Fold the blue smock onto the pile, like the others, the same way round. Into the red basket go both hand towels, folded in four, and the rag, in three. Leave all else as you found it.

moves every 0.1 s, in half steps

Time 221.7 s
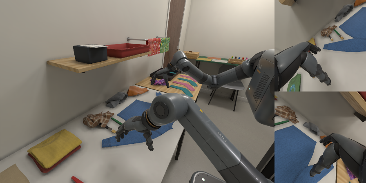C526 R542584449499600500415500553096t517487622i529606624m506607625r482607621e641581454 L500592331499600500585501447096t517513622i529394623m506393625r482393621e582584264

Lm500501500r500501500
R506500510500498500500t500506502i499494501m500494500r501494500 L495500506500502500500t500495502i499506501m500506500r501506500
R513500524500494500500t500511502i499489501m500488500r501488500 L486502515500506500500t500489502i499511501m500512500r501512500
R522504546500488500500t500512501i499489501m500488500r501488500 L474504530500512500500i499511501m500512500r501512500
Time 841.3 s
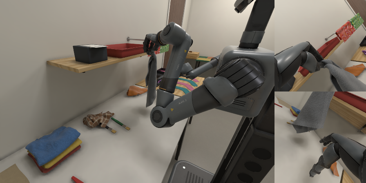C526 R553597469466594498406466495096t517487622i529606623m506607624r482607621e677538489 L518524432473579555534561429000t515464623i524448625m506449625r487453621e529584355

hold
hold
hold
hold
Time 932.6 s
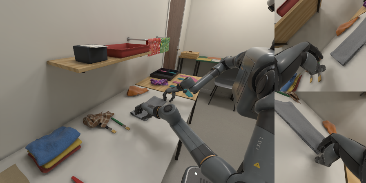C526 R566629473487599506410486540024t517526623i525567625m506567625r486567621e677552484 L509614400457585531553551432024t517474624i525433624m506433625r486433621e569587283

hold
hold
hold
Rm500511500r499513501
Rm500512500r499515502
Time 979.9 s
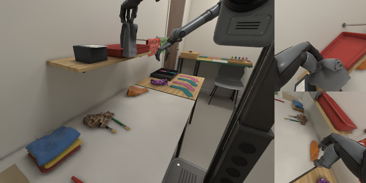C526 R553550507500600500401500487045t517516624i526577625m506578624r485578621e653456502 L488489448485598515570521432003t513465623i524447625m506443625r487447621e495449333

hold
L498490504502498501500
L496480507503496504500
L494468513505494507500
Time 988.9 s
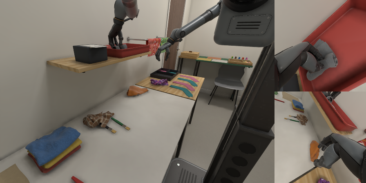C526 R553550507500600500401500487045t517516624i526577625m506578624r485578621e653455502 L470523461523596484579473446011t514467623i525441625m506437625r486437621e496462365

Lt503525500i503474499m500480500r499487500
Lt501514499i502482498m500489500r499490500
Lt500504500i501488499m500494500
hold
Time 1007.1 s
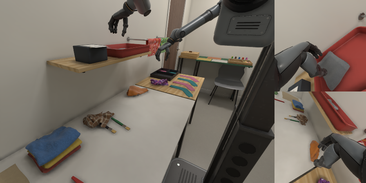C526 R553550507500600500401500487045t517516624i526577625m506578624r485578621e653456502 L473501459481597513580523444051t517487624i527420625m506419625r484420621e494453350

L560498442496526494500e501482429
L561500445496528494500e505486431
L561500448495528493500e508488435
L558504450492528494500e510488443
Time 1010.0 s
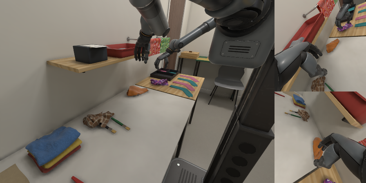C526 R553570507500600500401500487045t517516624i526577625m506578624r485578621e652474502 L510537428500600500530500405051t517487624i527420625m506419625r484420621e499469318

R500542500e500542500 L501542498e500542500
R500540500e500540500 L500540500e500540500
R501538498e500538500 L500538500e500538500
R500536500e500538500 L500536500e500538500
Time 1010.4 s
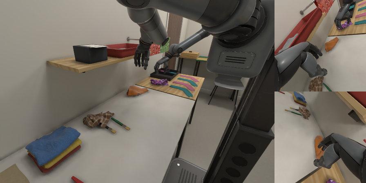C526 R553579507500600500401500487045t517516624i526577625m506578624r485578621e652483502 L510546428500600500530500405051t517487624i527420625m506419625r484420621e499477318

R500536500e500538500 L501536498e500538500
R501534498e500534500 L501534498e500534500
R501532498e500532500 L500532500e500532500
R500534500e500534500 L500534500e500534500
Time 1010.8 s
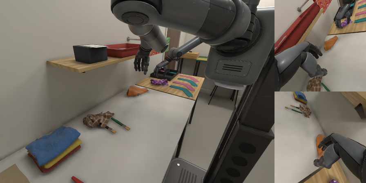C526 R553586507500600500401500487045t517516624i526577625m506578624r485578621e652490502 L510554428500600500530500405051t517487624i527420625m506419625r484420621e499485317

R500534500e500534500 L500532500e500534500
R500530500e500530500 L500530500e500530500
R500528500e500528500 L500528500e500528500
R500528500e500530500 L500528500e500530500
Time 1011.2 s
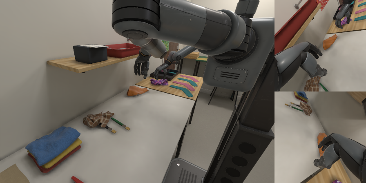C526 R553593507500600500401500487045t517516624i526577625m506578624r485578621e652497502 L510560428500600500530500405051t517487624i527420625m506419625r484420621e499492317

R500530500e500532500 L500532500e500532500
R500534500e500534500 L500534500e500534500
R500534500e500534500 L500534500e500534500
R500532500e500532500 L500532500e500532500
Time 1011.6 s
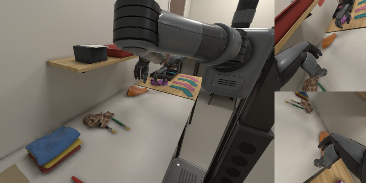C526 R553600507500600500401500487045t517516624i526577625m506578624r485578621e652504502 L510567428500600500530500405051t517487624i527420625m506419625r484420621e499499318

R502530501e500530500 L500530500e500530500
R500528500e501530498 L500528500e500530500
R500534500e500534500 L500534500e500534500
R501536498e500536500 L501536498e500536500
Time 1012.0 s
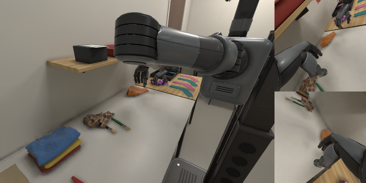C526 R553607507500600500401500487045t517516624i526577625m506578624r485578621e652511502 L510574428500600500530500405051t517487624i527420625m506419625r484420621e499506318

R500534500e500532500 L500534500e500532500
R500532500e500532500 L500532500e500532500
R500528500e501530498 L500528500e500532500
R501522498e502528496 L501522498e503528499
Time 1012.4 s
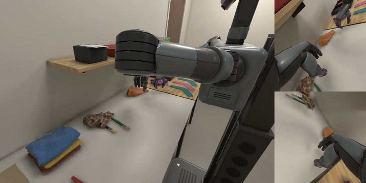C526 R553614507500600500401500487045t517516624i526577625m506578624r485578621e652518502 L510581428500600500530500405051t517487624i527420625m506419625r484420621e499513318

R500514500e502518496 L500514500e502520501
R500504500 L500504500
hold
hold
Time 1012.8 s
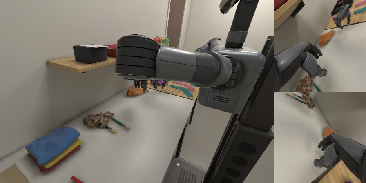C526 R553614507500600500401500487045t517516624i526577625m506578624r485578621e653520502 L510582428500600500530501405051t517487624i527420625m506419625r484420621e499515317

hold
hold
R494502513500498500500
R485502526
R475504541499496502500
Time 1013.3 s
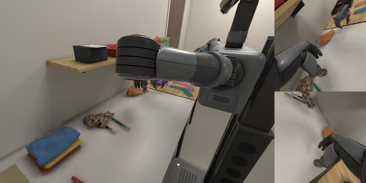C526 R551615510500600500401500486045t517516624i526577625m506578624r485578621e651522503 L510582428500600500530500405051t517487624i527420625m506419625r484420621e499515317

R468506551499492502500
R463508553498492504500
R461508552500492504500
R461510552501492503500
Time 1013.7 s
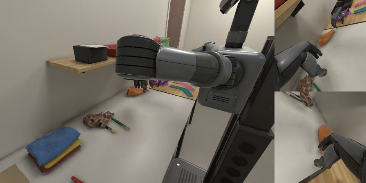C526 R544616521498600499402498480045t517516624i526577625m506578624r485578621e645529506 L510582428500600500530500405051t517487624i527420625m506419625r484420621e499515317

R459512551501494503500
R456516548499494502500
R457518546500492500500
R465518534
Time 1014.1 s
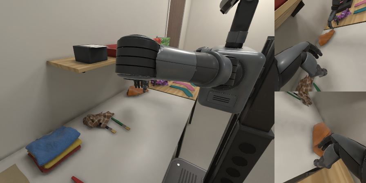C526 R535619531497600498403497475045t517516624i526577625m506578624r485578621e634539508 L510582428500600500530500405051t517487624i527420625m506419625r484420621e499515317

R475514523502496501500
R488506512
hold
hold
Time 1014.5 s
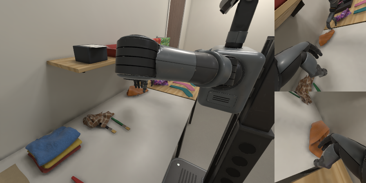C526 R531621534497600499404496473045t517516624i526577625m506578624r485578621e630542508 L510582428500600500530500405051t517487624i527420625m506419625r484420621e499515317

hold
R495502502t500502500i500498500m500497500r500497500
R489504504499504502500t500506500i500497500m500499500
R481508502498506504500t500502500i500498500m500498500r500498500
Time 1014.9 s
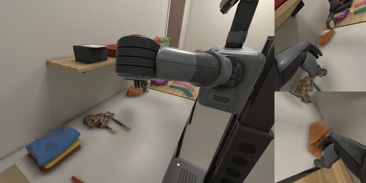C526 R530621535496600499404496474041t517518624i526576625m506576624r485576621e629543508 L510582428500600500530500405051t517487624i527420625m506419625r484420621e499515317

R479512503500508504500t500506499i500496499m500498500
R479516503500508504500t500499500i500500499m500499500
R480518504499508506500i500501500
R486522502500506504500
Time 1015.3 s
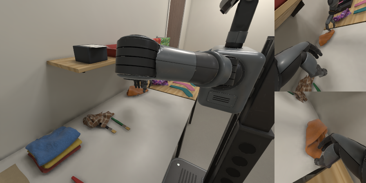C526 R525625536492600498402492480038t517520623i526574624m506575624r485575621e626546508 L510582428500600500530500405051t517487624i527420625m506419625r484420621e499515317

R490526502499504502500
R494522499500502500500t500499500
R496516500
hold
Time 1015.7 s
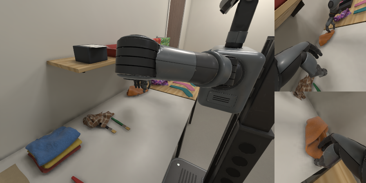C526 R523629536492600498402492481040t517519623i526575625m506575624r485575621e624549507 L510582428500600500530500405051t517487624i527420625m506419625r484420621e499515317

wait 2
R500502500
R500506500
hold
R501508498
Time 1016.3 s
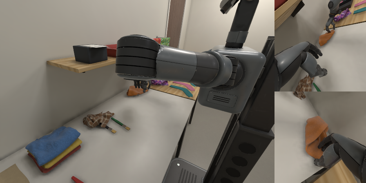C526 R523629536492600498402492482040t517518623i526575625m506575624r485575621e624549507 L510582428500600500530501405051t517487624i527420625m506419625r484420621e499515317

hold
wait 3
Rt500505500i500495500m500495500r500495500
R500508500500500496500
Ri500495500r500495500
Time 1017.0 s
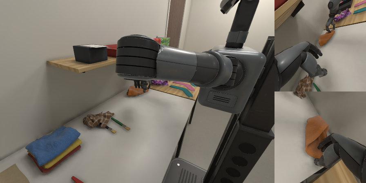C526 R523630536494600499402494482034t517521623i526571625m506571624r485571621e623549507 L510582428500600500530501405051t517487624i527420625m506419625r484420621e499515317

R498506499501500498500t500504500i500495500m500495500r500495500
R500506500501500498500t500504500i500495500r500495500
Rt500504500i500495500m500496500r500495500
Rt500504500i499495500m500495500r500495500
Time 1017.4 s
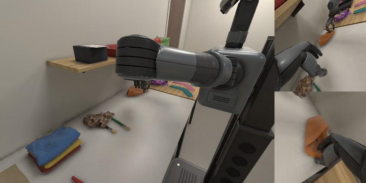C526 R523630536494600499402494481025t517525624i525567625m506566624r486565621e623549507 L510582428500600500530500405051t517487624i527420625m506419625r484420621e499515317

Rt500504500i499495500r500495500
R504508500499500502500t500504500i499494500m500496500r500495500
R504508500498500504500t500504500i499494500m500496500r500495500
R504508500498500504500t500505500i499494499m500496500r500495500
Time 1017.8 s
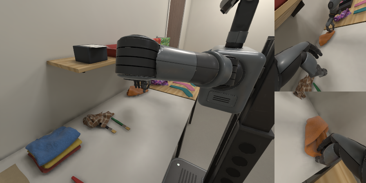C526 R523629536492600498402492482016t516529624i525561625m506561624r486559621e623549507 L510582428500600500530501405051t517487624i527420625m506419625r484420621e499515317

R502510501498500504500t500505500i499493499m500496500r500495500
R502510501500500504500t500505500i499494500m500496500r500495500
R503508499500500504500t500506500m500496500r500495500
R503508499497500505500t500506500i499495500m500496500r500495500
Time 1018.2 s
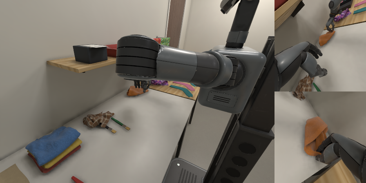C526 R524629536489599498402488482006t516534624i524556625m506556624r487553621e625550507 L510582428500600500530501405051t517487624i527420625m506419625r484420621e499515317

R500508500497498505500t500506499i499493499m500495500r500495500
Rt500507499i499493498m500495500r500495500
R500510500499500502500t500508499i499493498m500495500
Rt500503499i500497499m500495500
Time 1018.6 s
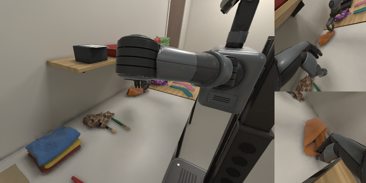C526 R524629536486599497403486482001t516535625i524553625m506553625r487548621e625550506 L510582428500600500530501405051t517487624i527420625m506419625r484420621e499515317

R500510500t501511497i499494498m500497499
Rt503527490i499484494m500492496
Rt506541480i498476489m500489493
Rt507544475i498473486m500487492
Rt507544475
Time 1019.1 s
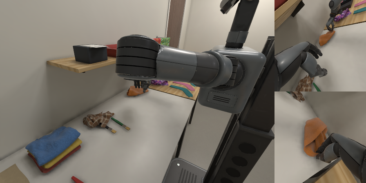C526 R523629536486599497403486482000t516537624i524551625m506552625r487548621e625551507 L510582428500600500530501405051t517487624i527420625m506419625r484420621e499515317

hold
R501504498
R502496496
R501484494499502502500
R501472489500502504500
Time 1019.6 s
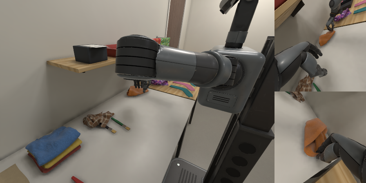C526 R523628535486599497403485482000t515538624i524552625m506552625r487548621e627549507 L510582428500600500530500405051t517487624i527420625m506419625r484420621e499515317

R503464486499504506500
R503464481499504506500
R502466479499506506500t508542476
R500470478500506504500
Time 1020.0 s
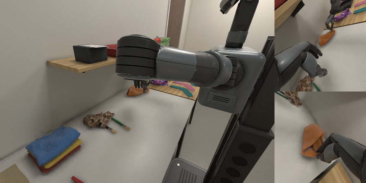C526 R524621531481598497403481485000t515538624i524552625m506552625r487548621e632544507 L510582428500600500530500405051t517487624i527420625m506419625r484420621e499515317

R499472475498506504500
R499474470498506504500
R500476469500508504500
R501478467500506504500e511468501
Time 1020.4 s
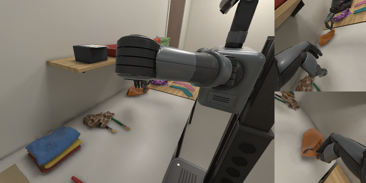C526 R524615526479598498403478491000t515538624i524552625m506552625r487548621e636538508 L510582428500600500530500405051t517487624i527420625m506419625r484420621e499515317

R500484469498506504500
R499488475498504504500
R499494484
hold
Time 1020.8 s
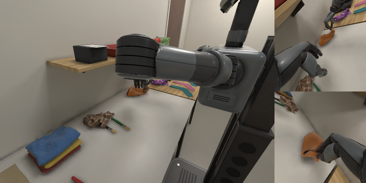C526 R524612520476597498403476493000t515538624i524552625m506552625r487548621e638535507 L510582428500600500530500405051t517487624i527420625m506419625r484420621e499515317

R501500498
hold
hold
hold
B495500500
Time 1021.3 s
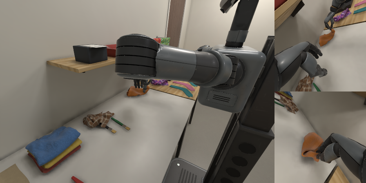C526 R524612520476597498403476493000t515538624i524552625m506552625r487548621e638535507 L510582428500600500530500405051t517487624i527420625m506419625r484420621e499515317

B484500500
B468500500
L509496495500500500500 B455500500
R510492494 L512494493 B447500500
